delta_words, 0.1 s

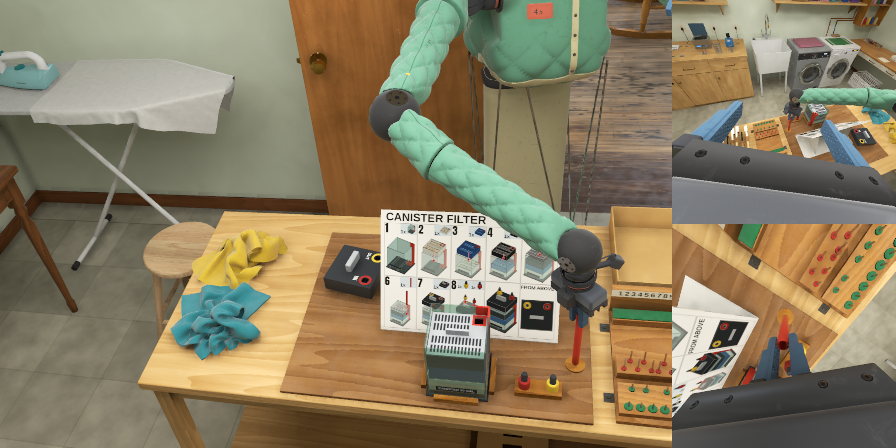R 349 1221 1048, 9 99 5, 53 0 -85, 15. L 613 689 1330, -48 43 -76, -80 14 59, 110. Base. Camera 1394, -9 64 76, 99 14 0

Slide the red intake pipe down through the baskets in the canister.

R up 22 tipaway 0 close 15 L right 0 tipaway 0 B500500500
